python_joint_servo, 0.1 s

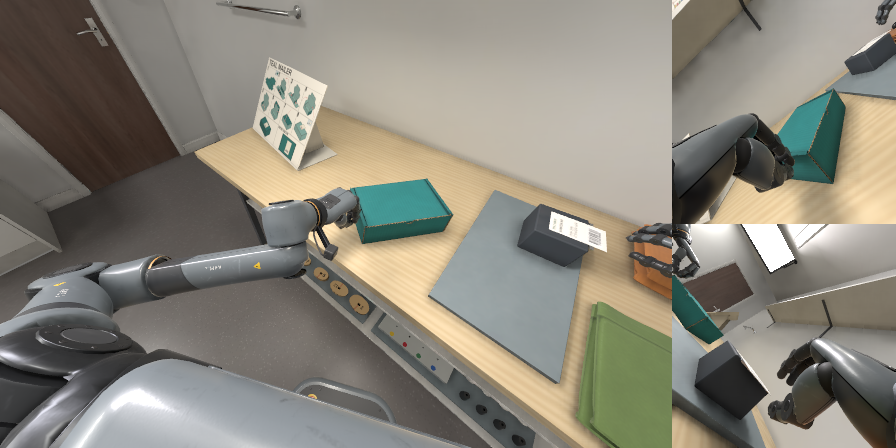R joints 15 53 33 53 123 -83 -95, 563 -569 907, 73 41 -55, 31 51 80, 34, tips 17 21 124, 26 71 124, 6 72 125, -15 72 121. L joints 20 60 -46 138 6 -52 58, 505 72 892, 37 -20 -91, -81 40 -42, 0, tips 16 -40 123, 24 -52 125, 6 -50 124, -13 -52 121. Torso joints 565. Base. Camera 125 19 1317, 64 15 -76, 24 -97 0
right.servo_j([0.265, 0.930, 0.573, 0.926, 2.155, -1.451, -1.659])
right.gripper.move(0.034)
right.move_thumb(0.017, 0.021, 0.124)
right.move_index(0.026, 0.071, 0.124)
right.move_middle(0.006, 0.072, 0.125)
right.move_ring(-0.015, 0.072, 0.121)
left.servo_j([0.343, 1.051, -0.810, 2.407, 0.099, -0.905, 1.009])
left.gripper.move(0.000)
left.move_thumb(0.016, -0.040, 0.123)
left.move_index(0.024, -0.052, 0.125)
left.move_middle(0.006, -0.050, 0.124)
left.move_ring(-0.013, -0.052, 0.121)
torso.move(0.565)
base.move(0.000, 0.000, 0.000)

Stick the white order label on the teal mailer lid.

right.move_index(0.026, 0.072, 0.124)
right.move_middle(0.006, 0.071, 0.124)
left.servo_j([0.586, 1.050, -0.787, 2.380, 0.438, -1.135, 0.972])
left.move_thumb(0.017, -0.043, 0.122)
left.move_index(0.024, -0.049, 0.124)
left.move_middle(0.006, -0.051, 0.124)
